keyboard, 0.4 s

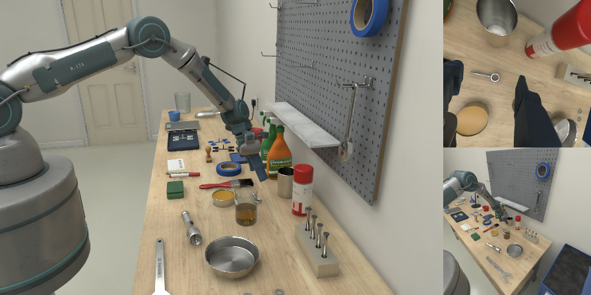R 126 522 1031, 37 92 -14, 15 -21 -97, 87. Camera 644, -1 37 93, 100 3 0

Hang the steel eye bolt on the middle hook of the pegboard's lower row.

> a5 f63 w16 q2 j6
